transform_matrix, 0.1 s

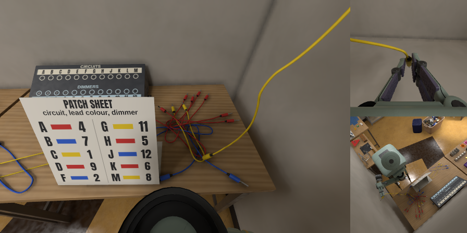R 464 -319 1421, 95 -29 6, -5 5 100, 15. Base. Head -2 47. Camera 235 -3 1312, 68 -2 -73, -4 -100 0
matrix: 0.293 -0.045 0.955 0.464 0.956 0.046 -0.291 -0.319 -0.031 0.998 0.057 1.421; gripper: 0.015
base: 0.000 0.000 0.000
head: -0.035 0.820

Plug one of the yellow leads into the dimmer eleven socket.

matrix: 0.311 0.054 0.949 0.452 0.950 0.011 -0.312 -0.333 -0.027 0.998 -0.048 1.372; gripper: 0.000
